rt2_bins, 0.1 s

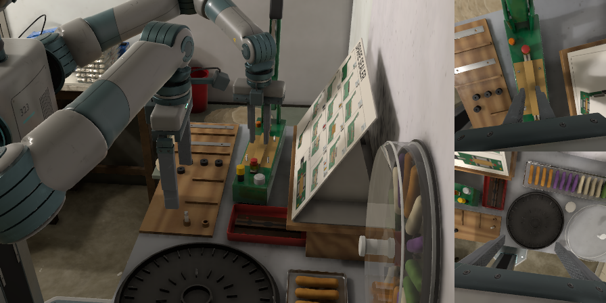R 496 -232 292, 0 0 -100, 0 -100 0, 128. L 617 243 101, 0 0 -100, 99 -13 0, 26. Base. Camera 689 -1047 870, -10 84 -53, 99 10 -3

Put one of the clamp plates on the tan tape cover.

0 128 128 128 128 128 128 0 121 133 128 128 128 114 203 128 128 128
